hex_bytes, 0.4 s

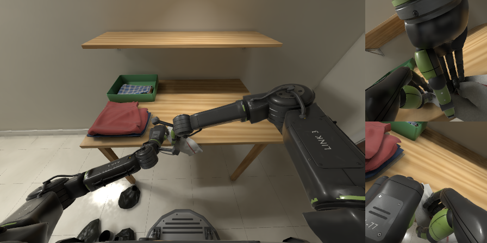R -44 511 367, -22 97 -11, 10 13 99, 42, tips 15 18 125, 21 75 125, 4 75 125, -13 75 122, -27 78 109. L -87 517 401, 15 85 50, 3 50 -86, 0, tips 16 -44 124, 24 -54 127, 3 -45 125, -13 -47 122, -28 -49 110. Base. Head 0 46. Camera 534, 0 72 70, 100 0 0

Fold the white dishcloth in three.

8008008008008008008F7800800800800800800800800800800800800800800800800800800800800800FFF800800800800800800800800800800800800800800800800800800800800
